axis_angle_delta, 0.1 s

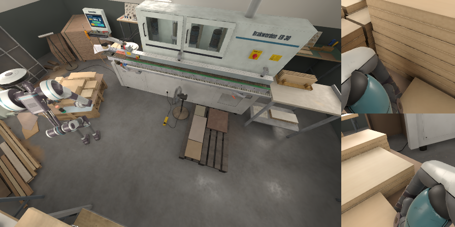R 676 -83 339, 62 25 -75, 36 -93 0, 0, tips 30 55 100, 23 75 157, 9 55 93. L 831 338 345, 14 -45 -88, -83 -53 14, 0, tips 30 -55 100, 23 -75 157, 9 -55 93. Base. Camera -1366 -1014 2154, 48 -24 -84, -43 -90 1

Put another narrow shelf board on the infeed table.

right position: 0.1 1.1 1.5; rotation: 0.59 -0.03 0.81 1.4; thumb: 0.0 0.0 0.0; index: 0.4 -2.6 -0.8
left position: -0.4 -1.3 1.1; rotation: -0.60 0.25 -0.76 1.3; thumb: -0.1 0.1 0.0; index: 0.4 2.6 -0.8
base: 0.0 0.0 0.0
